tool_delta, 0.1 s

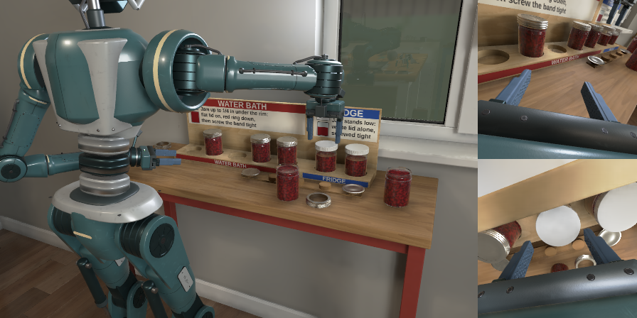R 256 394 1185, -2 100 -2, 85 0 -53, 81. L -248 471 1272, 93 18 32, 32 1 -95, 81. Base. Camera 531, -2 36 93, 100 5 0

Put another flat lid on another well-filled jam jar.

R482501485500500500500 L500500500 B500500500
